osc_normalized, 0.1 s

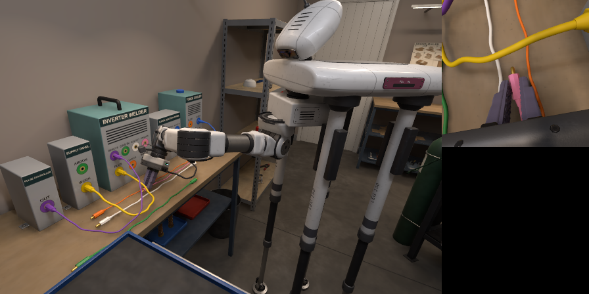R 729 -85 24, 37 44 -82, 76 -65 -1, 14. Base. Camera 610 783 558, -19 -90 -39, -98 19 3

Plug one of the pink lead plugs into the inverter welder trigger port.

[-0.016, -0.024, 0.086, 0.000, 0.000, 0.000, 0.99, 0.000, 0.000, 0.000]
